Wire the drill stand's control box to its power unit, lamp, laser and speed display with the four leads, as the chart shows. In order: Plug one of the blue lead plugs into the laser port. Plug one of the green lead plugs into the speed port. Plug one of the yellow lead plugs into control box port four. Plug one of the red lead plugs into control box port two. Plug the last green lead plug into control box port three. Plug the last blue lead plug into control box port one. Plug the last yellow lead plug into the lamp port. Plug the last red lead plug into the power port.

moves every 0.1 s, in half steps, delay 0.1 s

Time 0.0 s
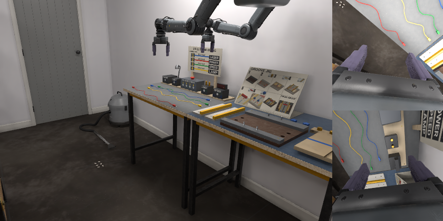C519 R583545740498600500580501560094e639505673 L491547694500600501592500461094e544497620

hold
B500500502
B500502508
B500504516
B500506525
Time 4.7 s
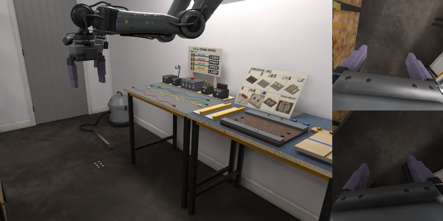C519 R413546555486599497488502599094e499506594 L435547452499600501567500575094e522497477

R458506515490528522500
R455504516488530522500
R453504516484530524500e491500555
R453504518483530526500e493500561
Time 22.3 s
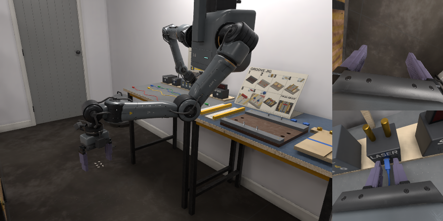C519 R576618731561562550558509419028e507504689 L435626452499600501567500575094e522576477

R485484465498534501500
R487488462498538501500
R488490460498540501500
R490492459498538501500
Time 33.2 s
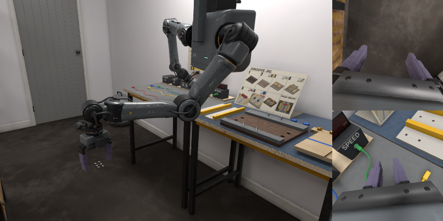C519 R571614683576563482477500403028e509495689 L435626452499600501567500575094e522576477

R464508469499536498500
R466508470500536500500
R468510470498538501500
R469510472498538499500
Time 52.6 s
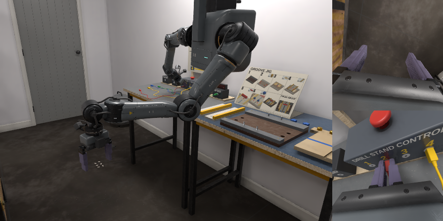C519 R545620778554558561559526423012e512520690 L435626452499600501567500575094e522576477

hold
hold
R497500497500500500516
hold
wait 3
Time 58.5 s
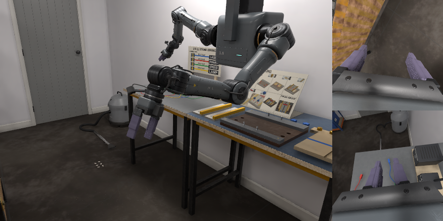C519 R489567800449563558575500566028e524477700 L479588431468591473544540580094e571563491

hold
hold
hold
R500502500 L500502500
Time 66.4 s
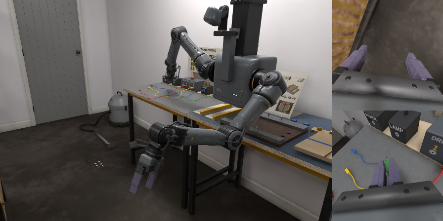C519 R513611781501558581599513490012e524508682 L479640432468591473545540580094e572615491

R557502460502538506500
R555504461502538506500
R556506462500538506500
R555508467500538506500
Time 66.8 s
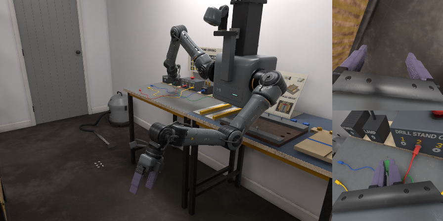C519 R525611772521558579591518462012e523506680 L479640432468591473545540580094e572615491

R552512470500538506500
R550514472500538506500
R548516477502536506500
R545518482502536506500
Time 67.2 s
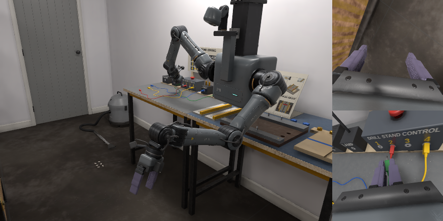C519 R536614766539559570576523439012e523508682 L479640432468591473545540580094e572615491

R540518488500536506500
R538520493499532504500e495520518
R532522501501520502500
R527524507501508502500
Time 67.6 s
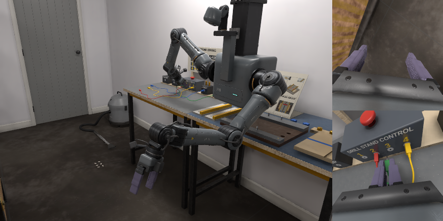C519 R545619764552561560559526424012e522512686 L479640432468591473545540580094e572615491

R516514506
R507504502500500500500
hold
hold
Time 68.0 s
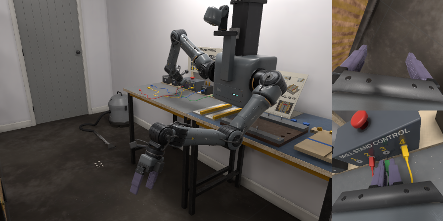C519 R547620765552561560558526423012e523513687 L479640432468591473545540580094e572615491

hold
R500500500
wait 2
R505500503
R511500507
R516500510
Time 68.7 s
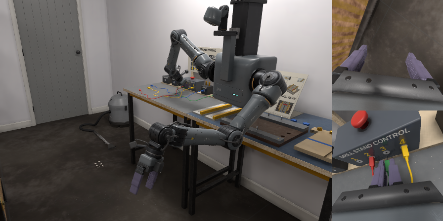C519 R547620765552561560558526423012e523513688 L479640432468591473545540580094e572615491

R516500512
R516498512
R518496511
R520496513
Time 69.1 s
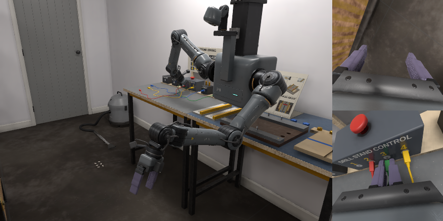C519 R550620768551562560558526423012e524513689 L479640431468591473544540580094e572615491

R521494515
R520494513
R516494510
R505496503
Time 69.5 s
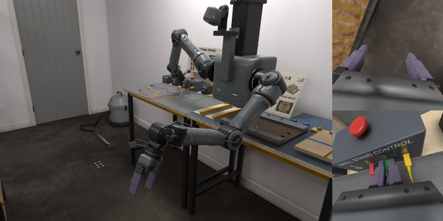C519 R551620769550563560559526423012e525513689 L479640431468591473544540580094e572615491

R498498499
R497498497
hold
hold
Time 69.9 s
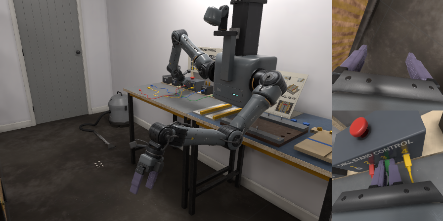C519 R551620769552561560558526423012e524514689 L479640432468591473545540580094e572615491

R499498498499500498516
hold
hold
hold
hold
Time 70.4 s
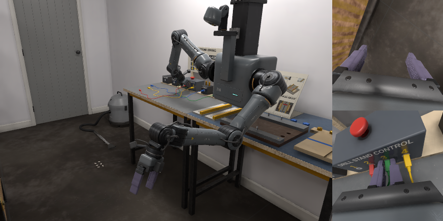C519 R551620768552561560559526423028e524514689 L479640432468591473545540580094e572615491

hold
R493496498
R481486493500496500500
R467478493501486498500
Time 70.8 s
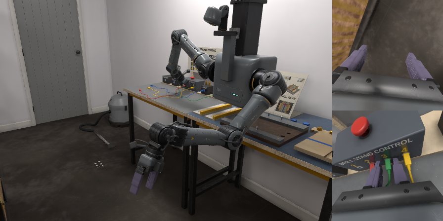C519 R549619768551561560560525424028e524512688 L479641432468591473545540580094e572615491

R458480500501474496500
R453486510500466494500
R446488520500464494500
R439490527502464493500
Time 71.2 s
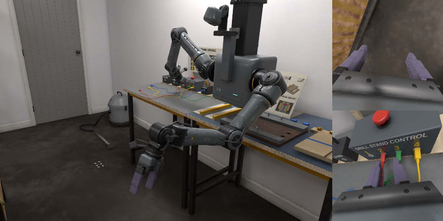C519 R539615769538559571577523440028e523510684 L479640432468591473545540580094e572615491

R434492532502462493500e486502489
R432496537500462494500
R427496543500462494500
R424500548502462493500
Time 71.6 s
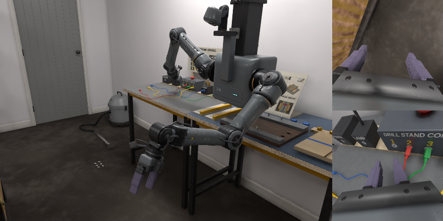C519 R523614778520557580592519464028e521511683 L479640432468591473545540580094e572615491

R425502550502464493500
R423504550500464494500
R422504553500462494500e492524515
R424508554500462494500e491530517
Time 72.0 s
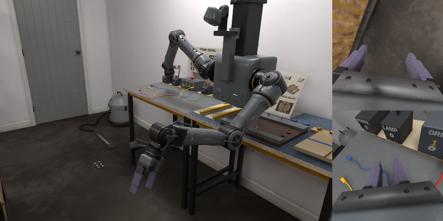C519 R506615789500555583599513491028e519516686 L479640432468591473545540580094e572615491

R426508553500462494500e494534523
R428508553501462496500e497536526
R430508552503462495500
R433510549502462493500
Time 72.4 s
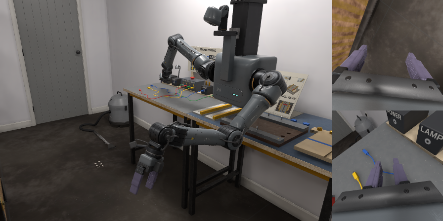C519 R490616801479555581598508520028e518524692 L479640432468591473545540580094e572615491

R440510545500462494500
R446510541500462494500
R451510538500462494500
R459510531500464494500
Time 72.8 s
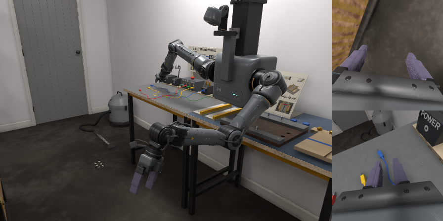C519 R477618810460556572588503547028e520535699 L479640432468591473545540580094e572615491

R468508524501466496500
R478506517501474496500
R492504507499486498500
hold
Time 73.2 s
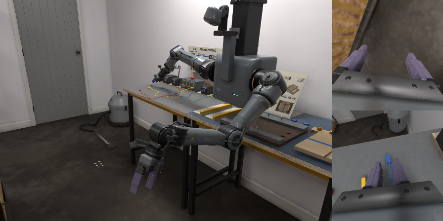C519 R472620814449558564578500563028e522544704 L479640432468591473545540580094e572615491

hold
hold
R489510514500502500500
R478522530
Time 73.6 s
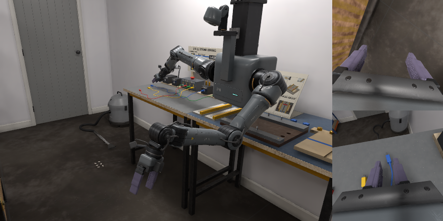C519 R471620815449558564578500562028e523546705 L479640432468591473545540580094e572615491

R473536535
R474540533
R482536524
R490526516
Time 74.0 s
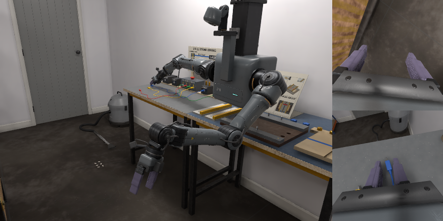C519 R466628821449558564578500562028e528564710 L479640432468591473545540580094e572615491

R496514507
hold
hold
R498500501
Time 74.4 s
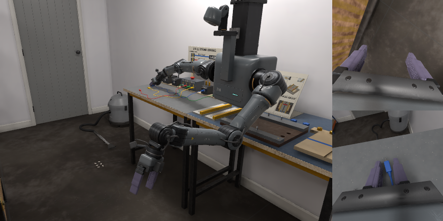C519 R465630822449558564578500562028e530569711 L479640432468591473545540580094e572615491

hold
R500500500500502500472
hold
hold
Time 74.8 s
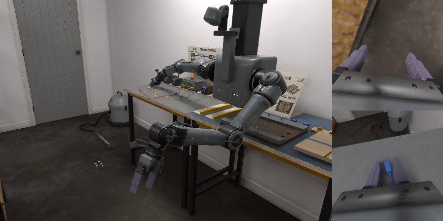C519 R465630822450558564579500561026e530568711 L479640432468591473545540580094e572615491

hold
hold
hold
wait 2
R506490498501510502500
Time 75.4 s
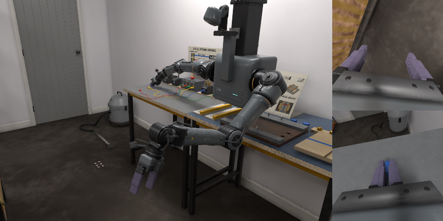C519 R465630822450558565579500561012e530568711 L479640432468591473545540580094e572615491

R511480495502522506500
R517476487502530508500
R527480479500536506500
R536482473500538506500
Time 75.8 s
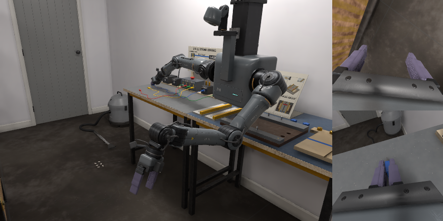C519 R469626820459555573588504547012e524552707 L479640432468591473545540580094e572615491

R543484468500538508500e480438475
R550486464500538508500
R554486463502538506500
R559488459502538508500
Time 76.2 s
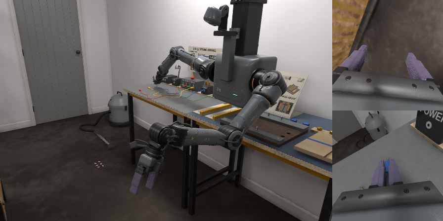C519 R479623813478553582598509520012e521539702 L479640432468591473545540580094e572615491

R564490456500540508500
R566492455500540508500
R568494457500538508500
R570496454500538508500
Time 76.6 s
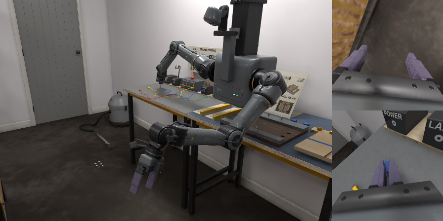C519 R492620803499551586599515492012e522530699 L479640432468591473545540580094e572615491

R572496455500540508500
R570498456500540508500
R569498458502540508500
R568500461502540508500
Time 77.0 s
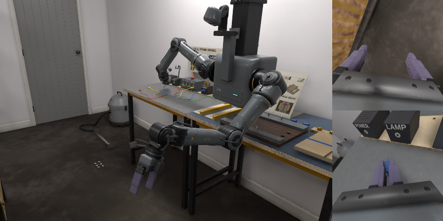C519 R508619793520551583591522465012e524526698 L479640432468591473545540580094e572615491

R566502463500540508500
R562502469500538508500
R559502474500538508500
R553502480500540508500
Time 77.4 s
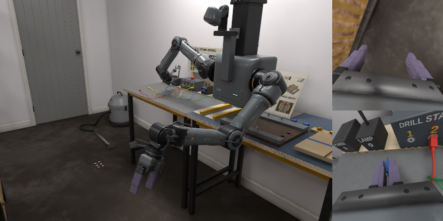C519 R522620786540552575576527441012e526526699 L479640432468591473545540580094e572615491

R545504484500538508500
R539506492501526504500
R532504501501516502500
R519502501
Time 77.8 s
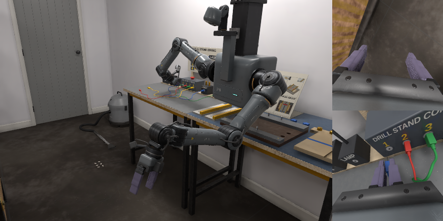C519 R531620783554554564559531425012e527528701 L479640432468591473545540580094e572615491

R506500500
hold
hold
hold
R506500507
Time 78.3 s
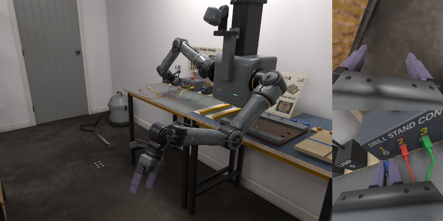C519 R533620783555555563557531424012e527528701 L479640432468591473545540580094e572615491

R514500512
R517500514
R516500512
R516498512
